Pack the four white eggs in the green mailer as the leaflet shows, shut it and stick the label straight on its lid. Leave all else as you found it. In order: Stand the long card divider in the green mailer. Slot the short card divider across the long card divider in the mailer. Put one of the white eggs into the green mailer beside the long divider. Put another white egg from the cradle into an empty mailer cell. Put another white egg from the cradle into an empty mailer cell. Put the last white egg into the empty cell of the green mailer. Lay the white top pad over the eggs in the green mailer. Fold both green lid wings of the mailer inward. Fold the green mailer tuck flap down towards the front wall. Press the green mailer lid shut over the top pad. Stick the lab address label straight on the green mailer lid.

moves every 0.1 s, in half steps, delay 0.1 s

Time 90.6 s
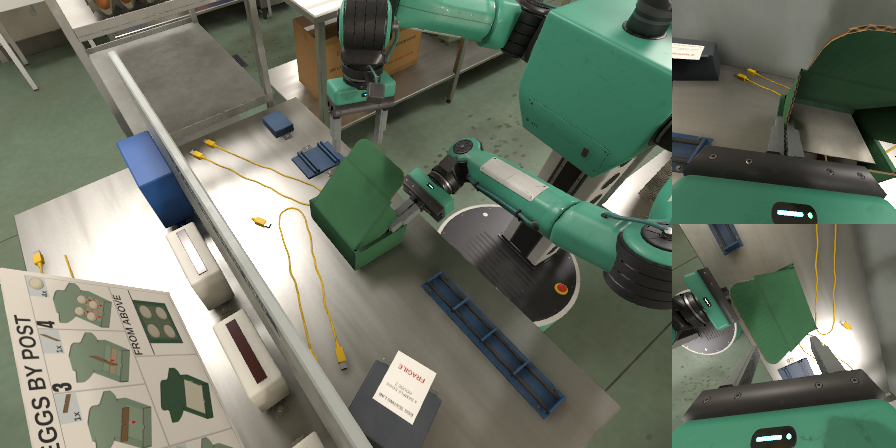C553 R510627388497599490408494461076e524600485 L525661367422534447443498582002e610616317

R518496467516472499500e521470437
R509496484508486498500e514480469
hold
hold
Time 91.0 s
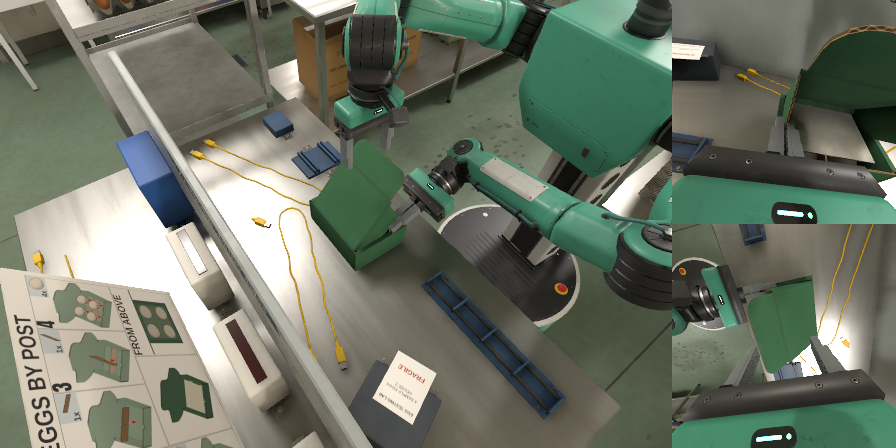C553 R514626382500600500417500445076e528594471 L525661366422534447443498582002e610616317

hold
hold
R500504500
R500514500500498500500
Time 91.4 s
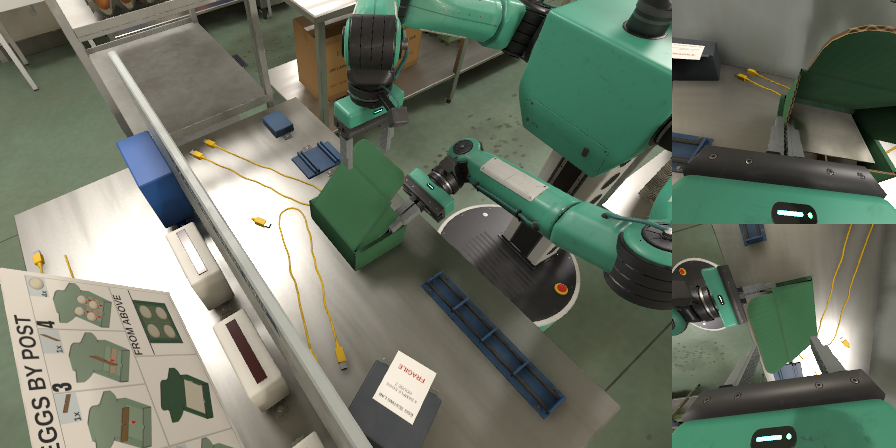C553 R514626382500600500417500445076e528594471 L525661366422534447443498582002e610616317

R500526502
R502534502500498500500
R506536504502498498500
R510536507
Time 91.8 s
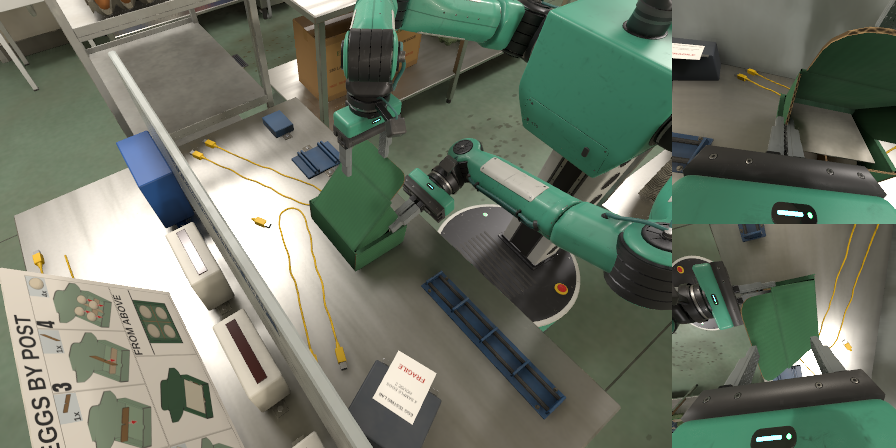C553 R513632382501600500417501443076e527597472 L525661366423534446442498582002e610616317

R512536507
R510534507
R508534504500502500500 L504498504502502500500
R504534502500500498500
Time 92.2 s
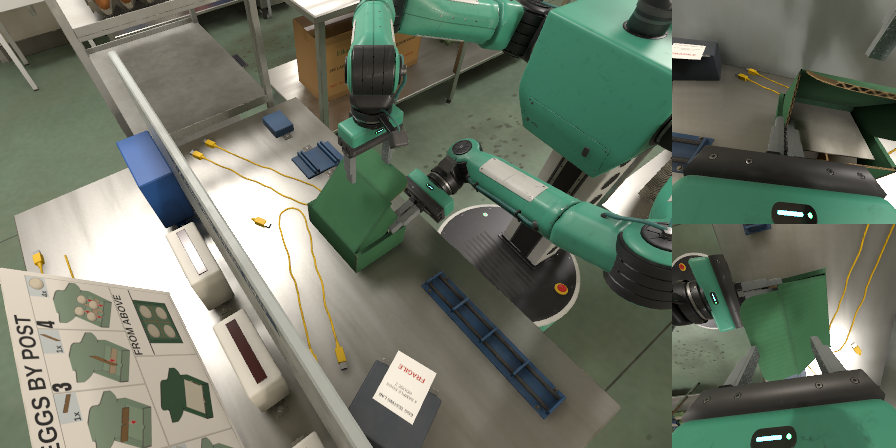C553 R516639384502600502418503443076e526600473 L525661366423534446442498582002e610616317

R502534498500500498500
R500530498500500498500
R498532496502500496500
R494532494504500494500
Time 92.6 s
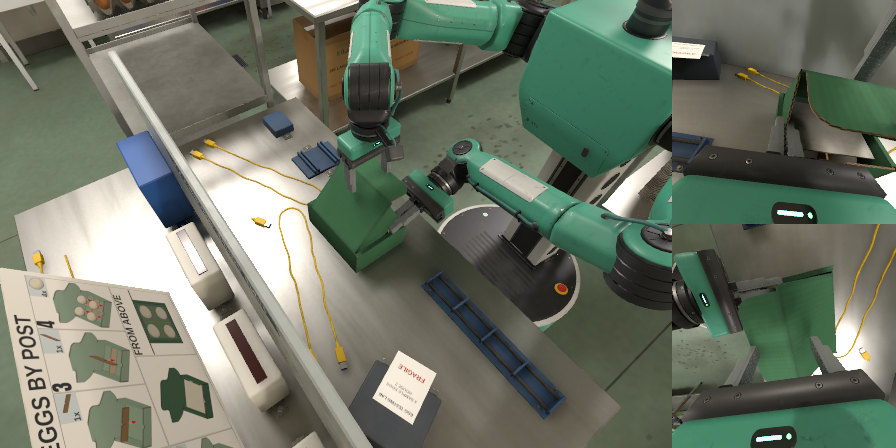C553 R516645384505600503418506443076e525603474 L525662366423534446442498582002e610616317

R490530491504500492500 L502496502
R488528491504500492500
R486524491506500492500
R485524489507502490497
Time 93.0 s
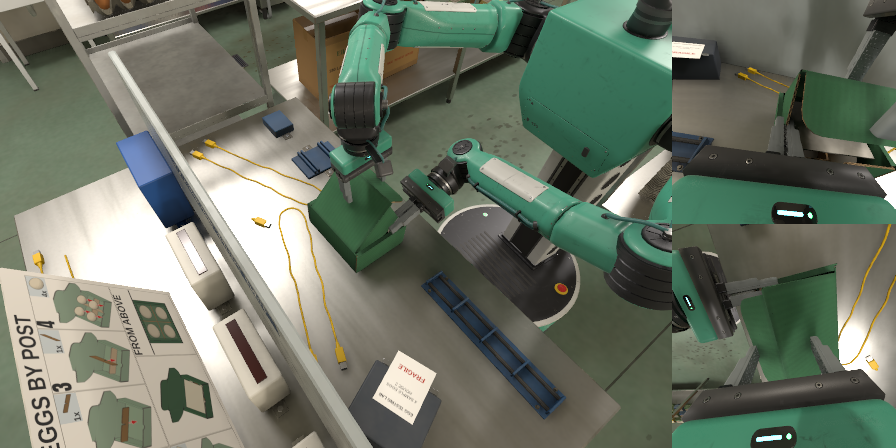C553 R514650382511599507419513443076e525607470 L525662366423535447442498582003e610616317

R486522491507502490500
R492518494
R498514498502500496500
hold
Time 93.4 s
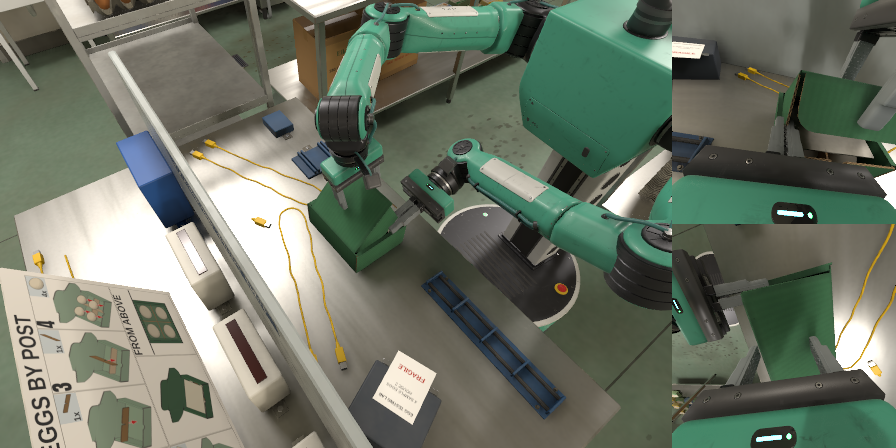C553 R511653380515598510419518444073e526609464 L525662366423535447442498582003e610616317

R502508502
hold
hold
L502496502500500500510
hold
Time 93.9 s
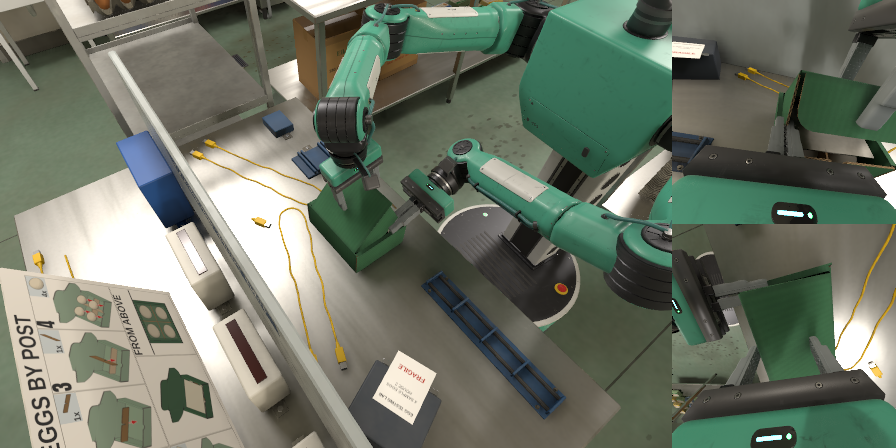C553 R511653380516598511419519444073e526609464 L525662366423535447442498582003e610616317

hold
hold
R502506502500500498497 L506498502
R502504502 L512494507e500486502
R502502502 L523488513e498468508
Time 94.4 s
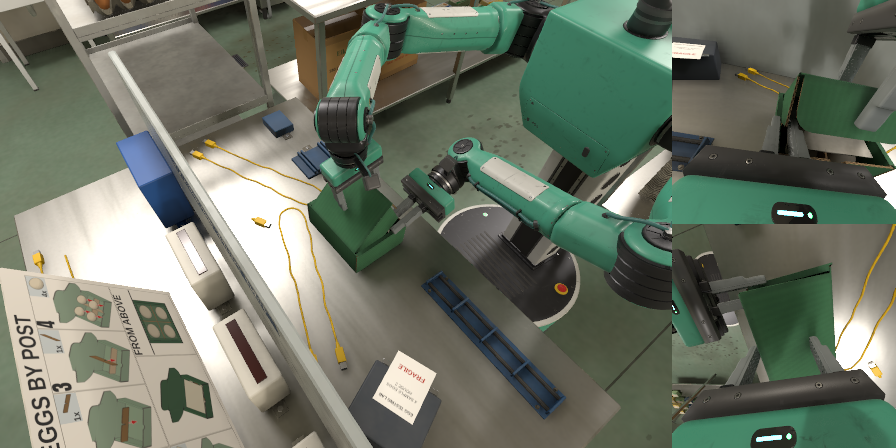C553 R511653380516598510419519444072e526609464 L526661367423535447442498582013e610616317

R502500500 L537482520502498500500e495456514
R502500502500500502500 L550480507504490496500e499440516
R504504502498500506500 L555478479509478490500e509430511
R506508504493502512500 L551480453507472482510e522438497
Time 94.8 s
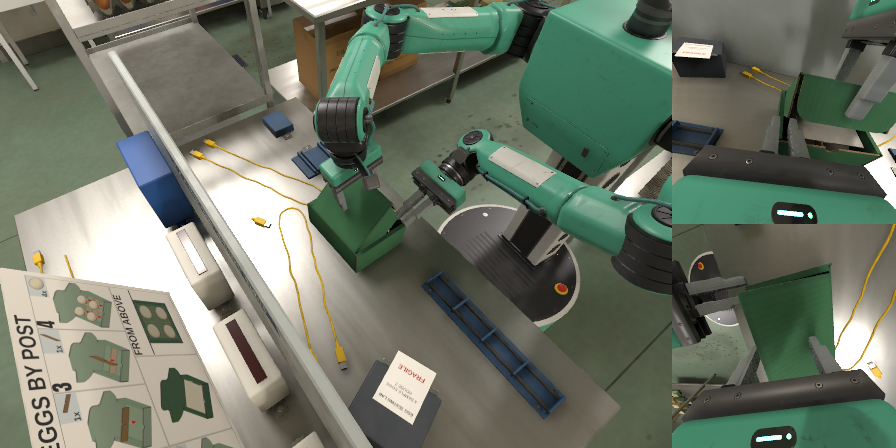C553 R511653380515598510419518444071e526609464 L533658369425536445440497580013e610606320

R508512504489502515500 L544480436501474476500e531458484
R508516506487500519500 L530482428490488467500e537466476
R508516506485500521500 L518482429478504461500
R508518506485500521500 L510484434468518458500
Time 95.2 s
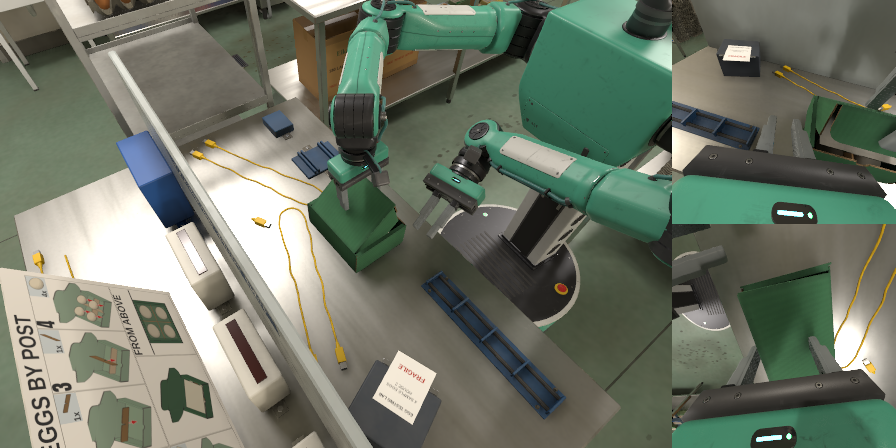C553 R512656381505600503418506443071e525609471 L541655357441547434429508570023e616595317

R508518506487500519500 L505484438466522456500
R506518504487500519500 L503484438466524456500
R506518504487500519500 L501484436466524456500e534460494
R506518504489500517500 L503484436464524456500e532460498
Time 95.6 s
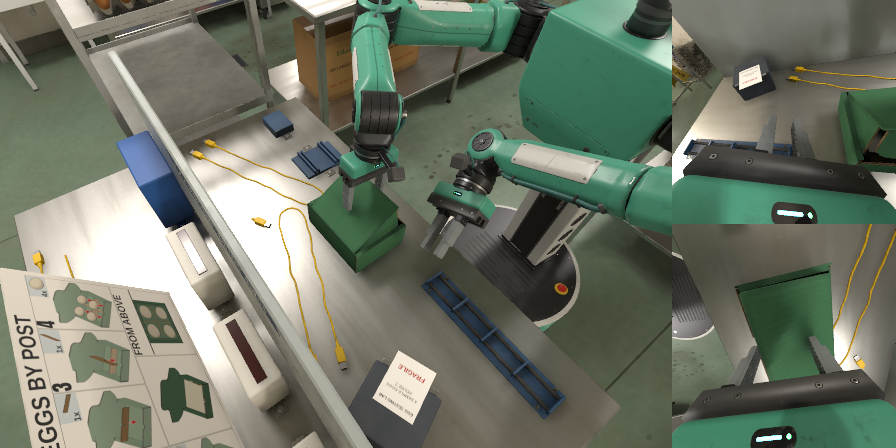C553 R513659382490599492418487444072e523610479 L542651343446549431447545572023e624587314

R506518504493500512496 L503482436466524456500e532464498
R504510504498502502510 L503482438466526456500e530468498
R508504504504502494508 L503482436466526456500e528470500
R508500506509500488513 L503484438466524458500e527488489
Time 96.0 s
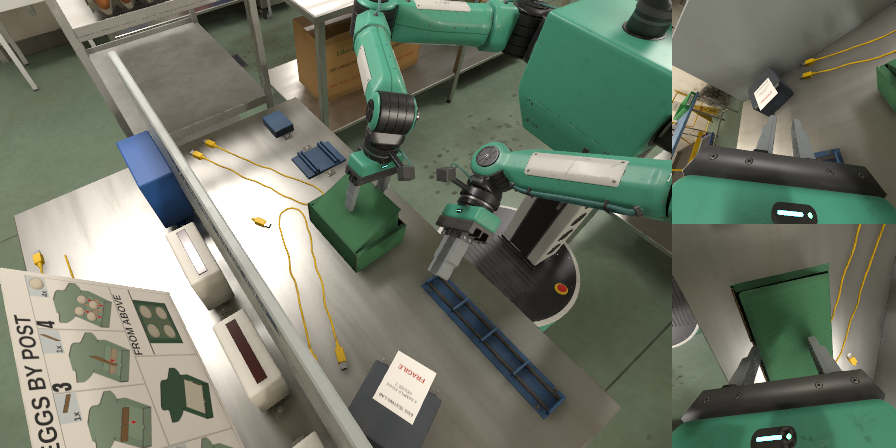C553 R514661382480597486420476445071e522611483 L543648330449548428479574564023e631579313

R510496505509500488500 L503482438466524458500e525508477
R510496505507500488509 L499492438470520462500e521520473
R510496505507500488500 L491504437476516469500e514534471
R508494506507500488506 L483520443483512479500e504548472
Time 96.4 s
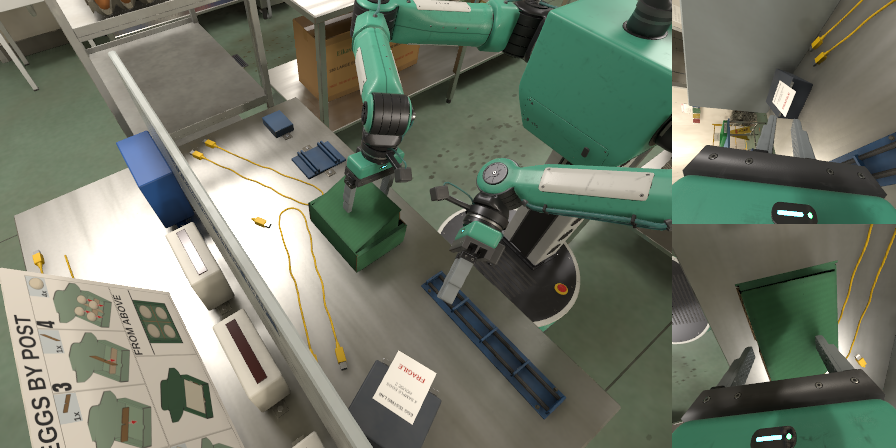C553 R515661383487599491419485444090e522611481 L542645316451545425513589545023e637578309

R508494506509500488500 L475534449e493544482
R506494506506500492500 L476538457
R506496504 L482528471
L491514485
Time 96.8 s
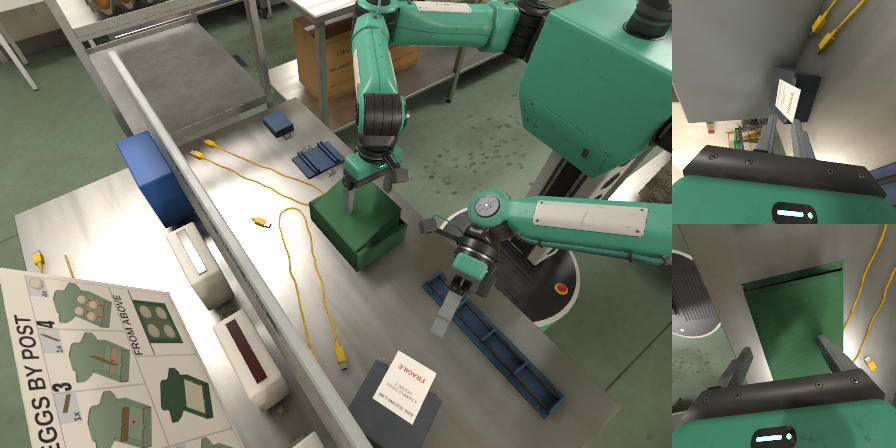C553 R516661384495600496418494443096e523611479 L538652304452544424524590537023e637586305

L496504496
hold
L502498502
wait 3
R500500502 L502496504
hold
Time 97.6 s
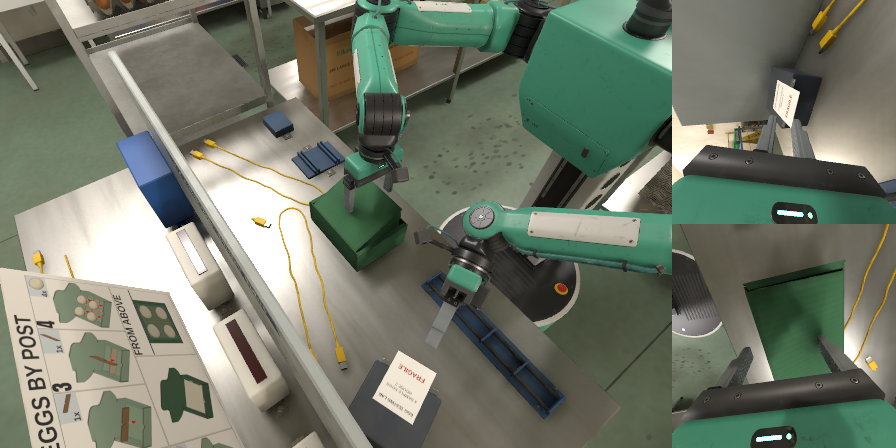C553 R516660384495600497418494443096e523611479 L536654302452544424523590537023e637588305

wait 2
R502502504
R504504504500500498500
R504508506
R506514506
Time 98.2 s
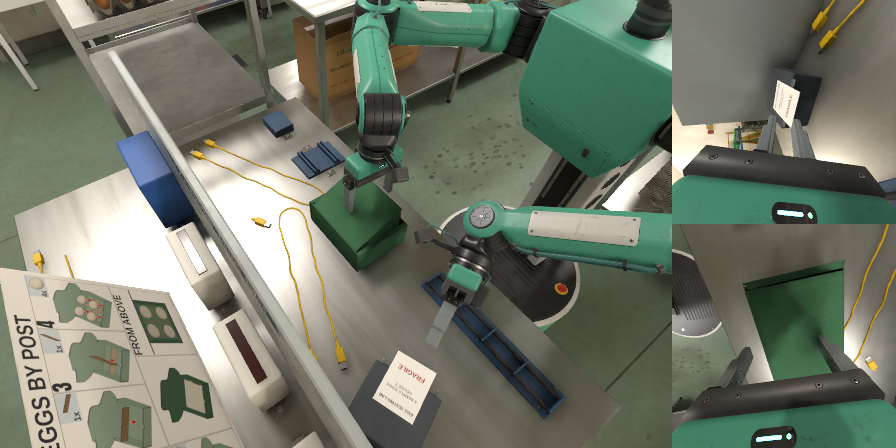C553 R516661384495600496418494443096e523611479 L536654302452544424523590537023e637588305

R506516506
R504516504
R504514504
R504514504
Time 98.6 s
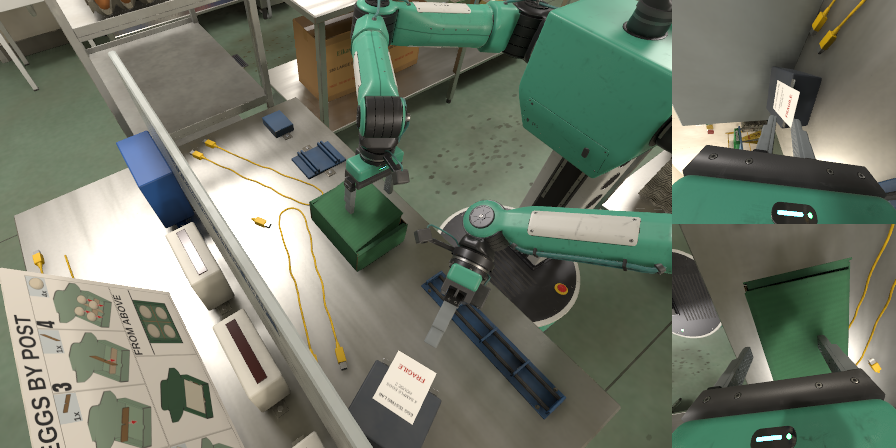C553 R517663385495600496418494443096e522612480 L536654303452544424523590537023e637588305

R502516504
R502516504
R502516504
R502514504e500502496
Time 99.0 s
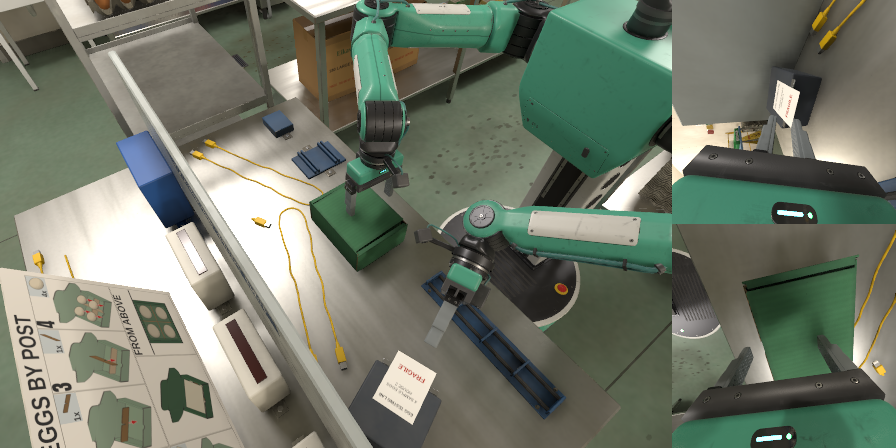C553 R517665385495600496418494443096e522613480 L536654303452544424523590537023e637588305

R500514502
R500514502
R500516502
hold
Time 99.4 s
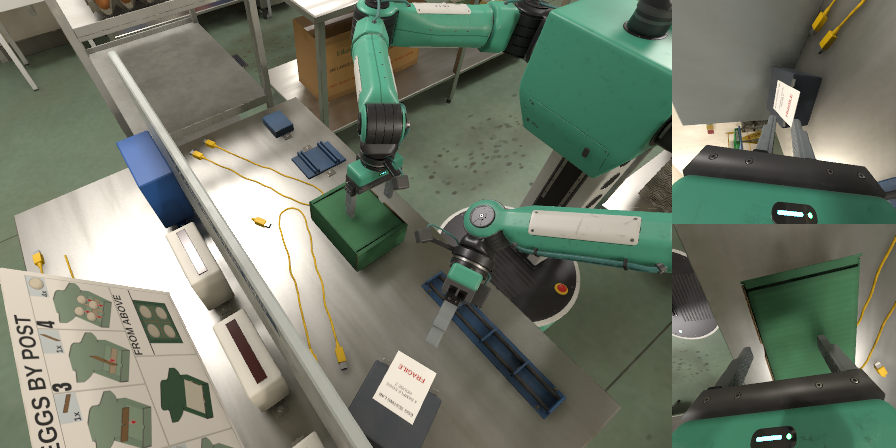C553 R517667385494600496418493443096e522613480 L536654303452544424523590537023e637588305

R500500502502500498500
hold
hold
hold
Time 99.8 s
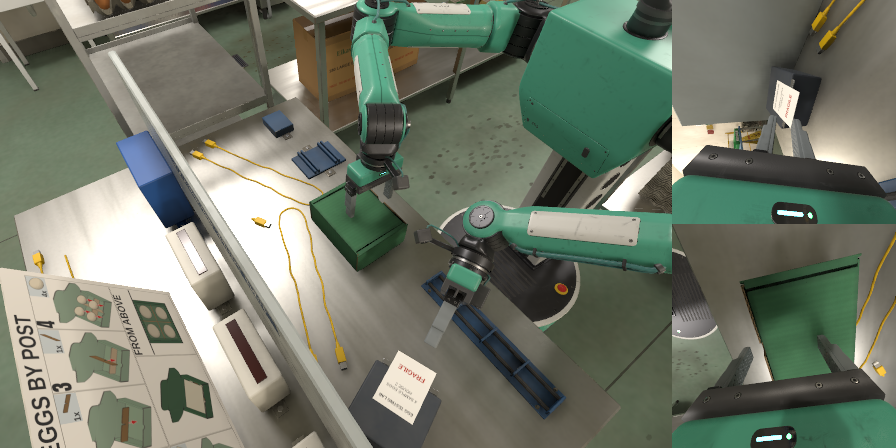C553 R517667385494600496418493443095e522613480 L536654302452544424524590537023e637588305

hold
hold
R504492504502502496500 L500502500496500502500
R504482504 L496508496492500506500
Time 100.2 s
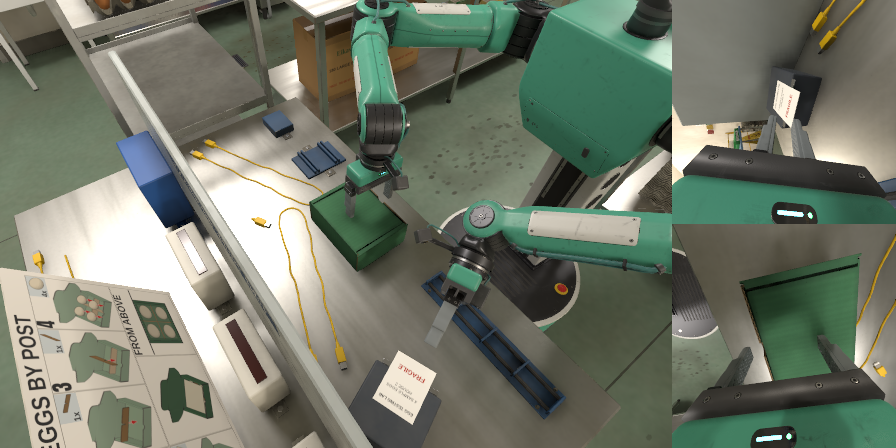C553 R517666385495600496418493443096e522613480 L536654302452544424523590537023e637588305

R500464504498500498500 L490516491487500509500
R494452504496498498496 L489520487483500511500
R477446511490498491500 L487520483483498509500
R459450518481498483500 L485516481486498507500
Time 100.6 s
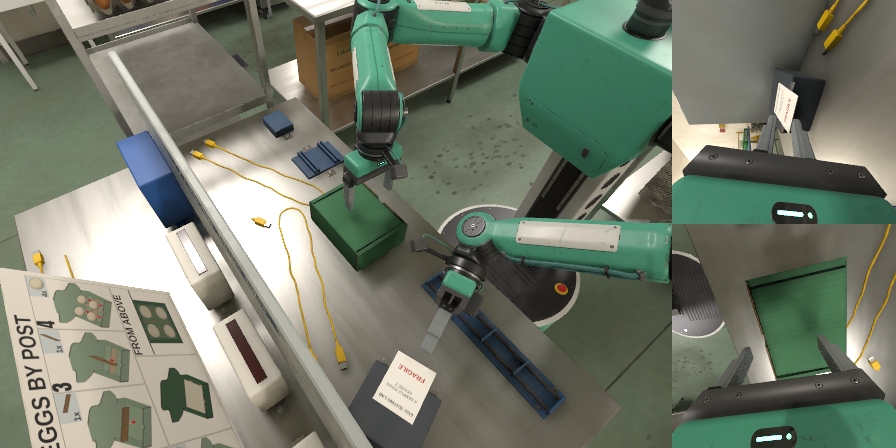C553 R516659386497600495418495443096e522610481 L534657300449533420517594528023e633591305

R438456527471496474500 L485514481
R424458532468494468500 L489508483
R422460534466494468500 L493502488500500502500
R428462530468494470496 L497500490500500502496
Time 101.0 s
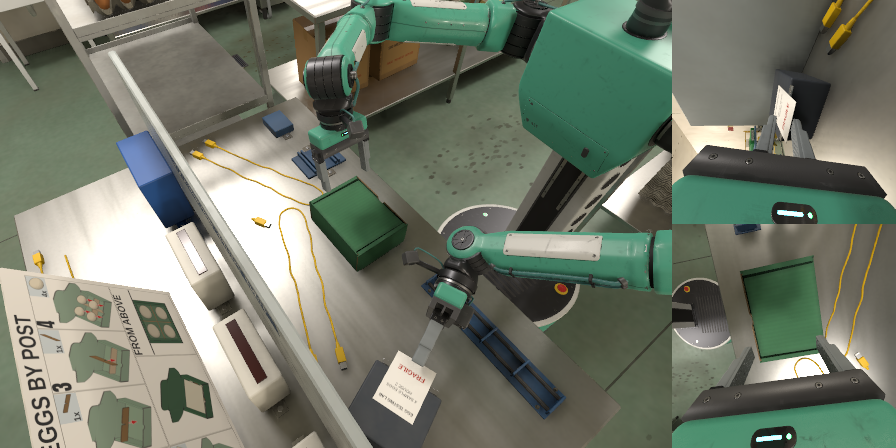C553 R502650391517595476419500441092e521613490 L531660296449528419515596523023e630595306

R445470523475496479500
R465478514483498485496 L502500498500500500496
R486490505 L502498500
R498496502498500498496 L502498500500500500496
